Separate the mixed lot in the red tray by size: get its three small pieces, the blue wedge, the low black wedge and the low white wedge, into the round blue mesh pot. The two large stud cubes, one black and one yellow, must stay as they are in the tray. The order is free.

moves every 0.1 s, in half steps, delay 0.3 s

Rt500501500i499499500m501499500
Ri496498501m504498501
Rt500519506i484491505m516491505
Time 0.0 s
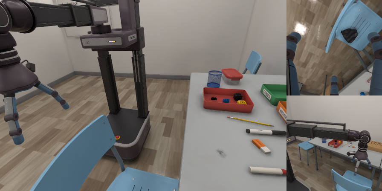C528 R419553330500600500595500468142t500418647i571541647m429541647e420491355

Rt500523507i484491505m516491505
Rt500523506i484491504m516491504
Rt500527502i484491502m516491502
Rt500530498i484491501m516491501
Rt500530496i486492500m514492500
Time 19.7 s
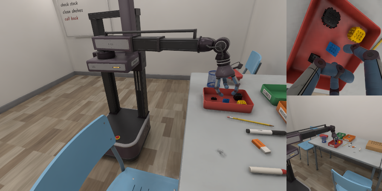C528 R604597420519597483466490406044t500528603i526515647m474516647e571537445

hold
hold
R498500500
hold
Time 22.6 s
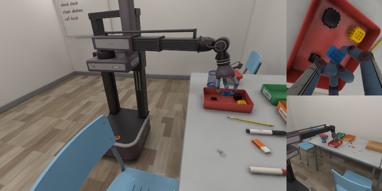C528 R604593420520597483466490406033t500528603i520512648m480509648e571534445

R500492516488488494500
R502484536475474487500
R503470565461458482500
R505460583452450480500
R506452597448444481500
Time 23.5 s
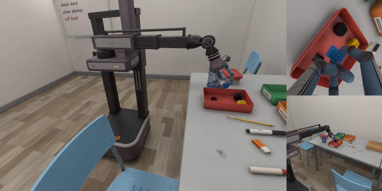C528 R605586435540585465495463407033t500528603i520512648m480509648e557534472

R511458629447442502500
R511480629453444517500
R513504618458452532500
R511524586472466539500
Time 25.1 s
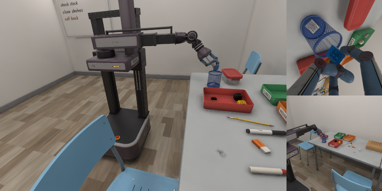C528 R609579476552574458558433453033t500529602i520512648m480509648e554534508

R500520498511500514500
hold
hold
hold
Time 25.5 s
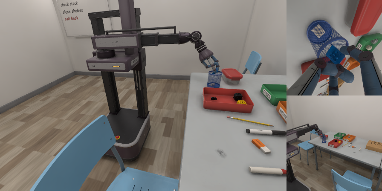C528 R610585476543584465565445447033t500528603i520512648m480509648e560534504

R500500500
hold
hold
hold
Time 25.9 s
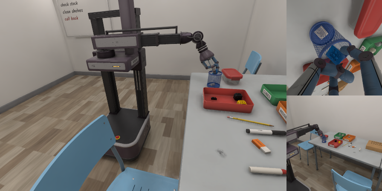C528 R610586476541585467566447447033t500528603i520512648m480509648e560534503

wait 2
Ri508505500m492505500
hold
Ri508504499m493504499
Ri506502500m495503500
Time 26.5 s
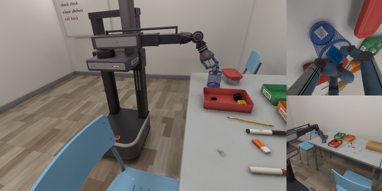C528 R610586476541585467566447447035t500529602i520512648m479510648e560534503

Ri501500500m499501500
Ri499499500m501501500
Ri498499499m502501499
hold
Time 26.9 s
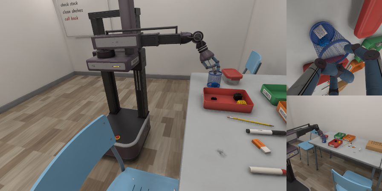C528 R610586476541585467566447447046t500528603i528516647m472514648e560534503

hold
hold
hold
hold
R497482495499502480500
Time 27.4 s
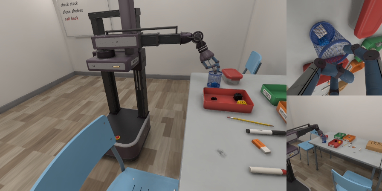C528 R610586476541585467566447447043t500528603i526515647m474515647e560534503

R493462485501506461500
R482444465505516441500
R475438444512526438500
R469458419525540449500
R466486403540550468500
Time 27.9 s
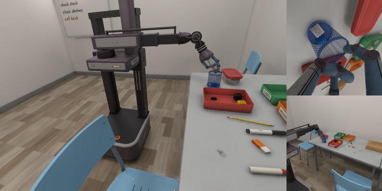C528 R609582475551579466557439445043t500529602i526515647m474515647e552534502

R466522395549556491500
R469546398553558508500
R470562406554558520500
R474566414554556529500
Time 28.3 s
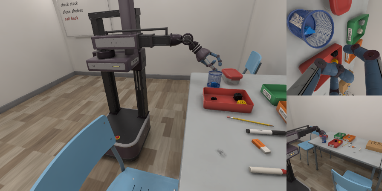C528 R605576461563569464524438425043t500528603i526515647m474515647e543534490

R476562421553554535500
R479554427553550541500
R483546434551550546500
R487534442548546547500
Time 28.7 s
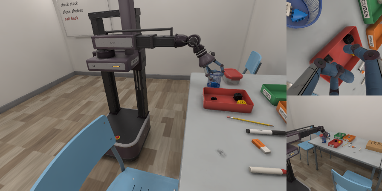C528 R599587445542586471500467405043t500529602i526515647m474515647e552534472

R490520455540538540500
R493510471530528532500
R496502484517516521500
R499500494
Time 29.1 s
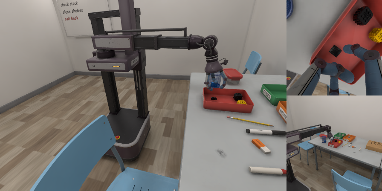C528 R595595434512599491477494403043t500528603i526515647m474515647e568534451

hold
hold
hold
R500502500
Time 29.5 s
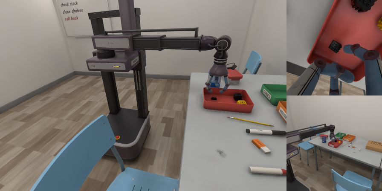C528 R594595432500600500468500405043t500528603i526515647m474515647e573534445

R500512500e500512500
R500528500e500528500
R500544500e500544500
R500554500e500552500
R500554500e500554500
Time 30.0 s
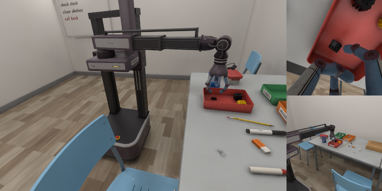C528 R594596432500600500468500405043t500529602i526515647m474515647e573535445

R500540500e500540500
hold
hold
hold
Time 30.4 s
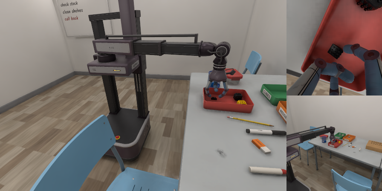C528 R594605432500600500468500405043t500528603i526515647m474515647e573544445

hold
R500500500
hold
Ri492495501m508496501
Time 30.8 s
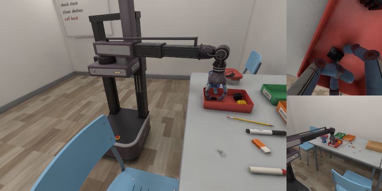C528 R594606432500600500468500405043t500528603i526515647m474515647e573545445

hold
Ri492495500m508495500
Ri493496499m508495499
Ri489495497m511494497
